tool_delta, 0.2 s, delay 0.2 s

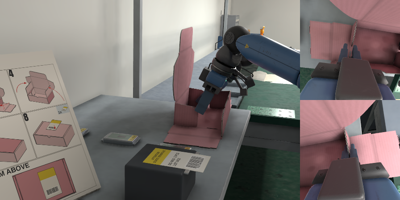R 189 330 1280, -61 77 18, 28 0 96, 7. L 157 291 1040, -37 92 16, 33 -4 94, 18. Base. Camera 358, 0 25 97, 100 -2 0

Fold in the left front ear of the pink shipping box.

R496501505500500501498 L473479468475479493493 B500500500
